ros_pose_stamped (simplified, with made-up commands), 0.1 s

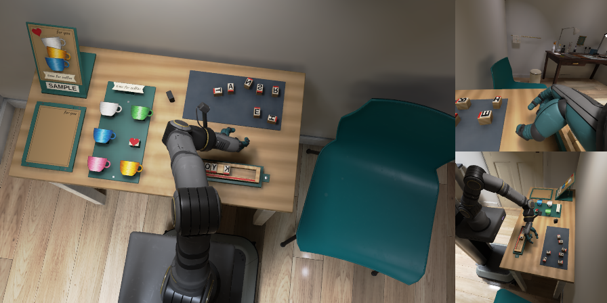R 477 -73 877, 55 -30 -78, -48 -88 0, 20, tips 12 16 104, 12 62 105, 5 36 62. Base. Camera 122 -77 2068, 25 2 -97, 13 -99 1
pose: {position: {x: 0.4770, y: -0.0730, z: 0.8766}, orientation: {x: 0.913, y: -0.233, z: 0.324, w: 0.081}}
gripper: {position: 0.0203}
thumb: {thumb_x: 0.0124, thumb_y: 0.0163, thumb_z: 0.1042}
index: {index_x: 0.0124, index_y: 0.0620, index_z: 0.1051}
middle: {middle_x: 0.0051, middle_y: 0.0363, middle_z: 0.0625}
base: {forward: 0.0000, left: 0.0000, turn_left: 0.000}

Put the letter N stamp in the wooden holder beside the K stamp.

pose: {position: {x: 0.4987, y: -0.0791, z: 0.8774}, orientation: {x: 0.933, y: -0.133, z: 0.331, w: 0.045}}
gripper: {position: 0.0202}
thumb: {thumb_x: 0.0126, thumb_y: 0.0157, thumb_z: 0.1043}
index: {index_x: 0.0124, index_y: 0.0618, index_z: 0.1051}
middle: {middle_x: 0.0050, middle_y: 0.0364, middle_z: 0.0627}
base: {forward: 0.0000, left: -0.0001, turn_left: 0.000}
